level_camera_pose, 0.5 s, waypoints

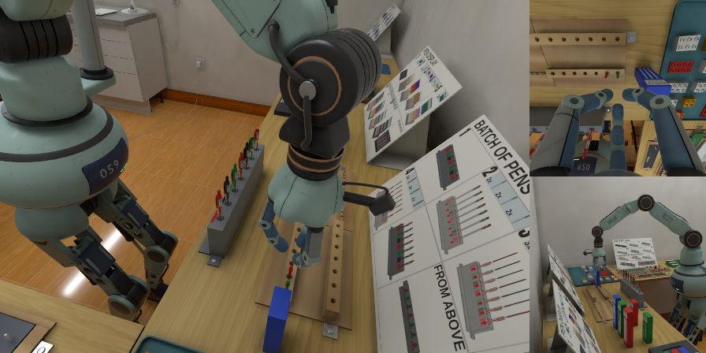R 66 337 260, 0 100 0, -70 0 -71, 17, tips 0 -16 147, 14 8 147, -14 8 147. Base. Camera 1270, 4 62 78, 100 -6 0
R516584315500600500430500429017t500500500i500500500m500500500 B500500500

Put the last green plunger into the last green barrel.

R517607315500600500430500429017t500499500i501501500
